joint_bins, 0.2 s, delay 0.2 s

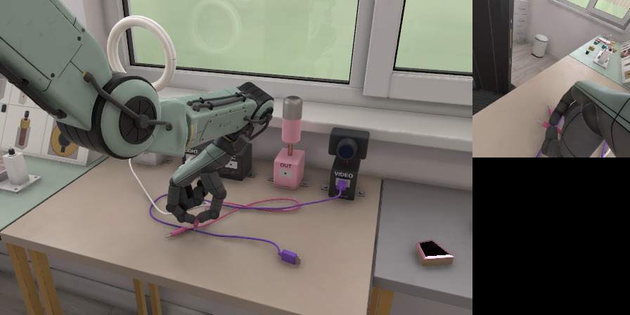R joints -45 31 51 23 -107 -110, 362 366 28, 1 -27 -96, -95 30 -10, 0, tips 22 45 128, 25 67 131, 8 54 77, -14 51 68. Torso joints 738. Base. Camera 313 -322 514, 17 88 -44, 98 -19 -1

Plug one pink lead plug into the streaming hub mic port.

124 124 144 120 135 174 0 128 128 128 128 128 128 128 128 128 128 128 128 128 128 128 128
